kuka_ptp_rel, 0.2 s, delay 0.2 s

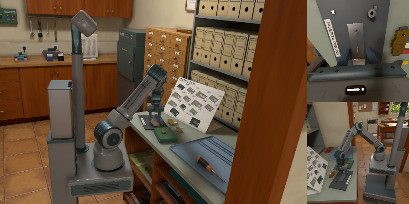R joints -19 42 45 97 -35 56 -14, 402 412 32, 0 0 -100, 100 1 0, 48. Torso joints 391. Base. Camera -33 -1119 750, 25 91 -35, 97 -24 7

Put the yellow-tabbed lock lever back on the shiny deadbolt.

PTP_REL {A1 2.64, A2 0.58, A3 -0.18, A4 -2.53, A5 0.32, A6 1.71, A7 -4.13}
GRIP(60.9)
